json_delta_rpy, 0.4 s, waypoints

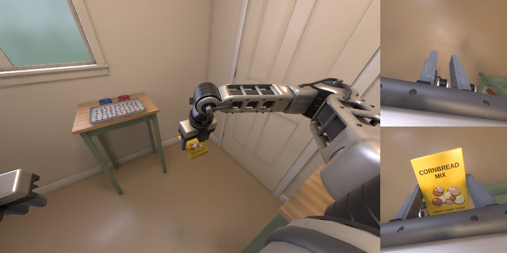R 417 -218 161, 31 0 -95, 0 -100 0, 71. L 414 221 160, 31 -1 -95, 0 -100 1, 22. Base. Head -29 35. Camera 116 -42 484, 72 -39 -58, -48 -88 0

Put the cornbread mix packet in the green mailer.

{"right": {"position": {"x": 0.6, "y": -0.1, "z": -0.1}, "rotation": {"roll": 0.1, "pitch": 0.0, "yaw": 0.0}, "grip": 0.60}, "left": {"position": {"x": 0.9, "y": -0.5, "z": 0.0}, "rotation": {"roll": 0.1, "pitch": 0.1, "yaw": 0.0}}, "base": {"forward": -54.5, "left": -3.0, "turn_left": 6.2}}
